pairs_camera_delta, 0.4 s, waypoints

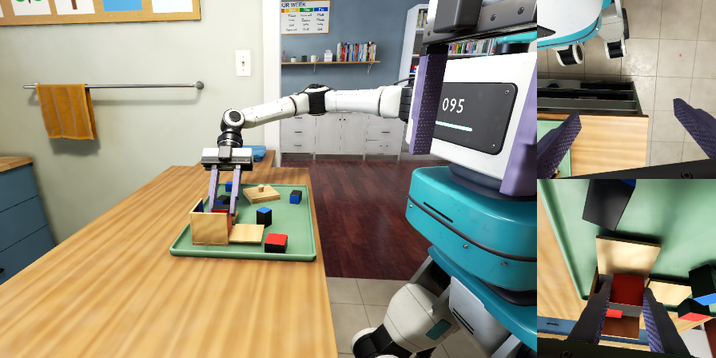R -114 77 689, -4 91 -41, 100 1 -8, 41. L 204 -21 300, 1 94 33, 9 33 -94, 128. Base. Camera 350, -1 -94 -33

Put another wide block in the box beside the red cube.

R: position x=-2 y=+7 z=-16 rotation rx=+0.0 ry=+0.0 rz=+0.1 grip=-4 | L: position x=+0 y=+0 z=+0 | base forward=-1 left=+0 turn_left=+0.0
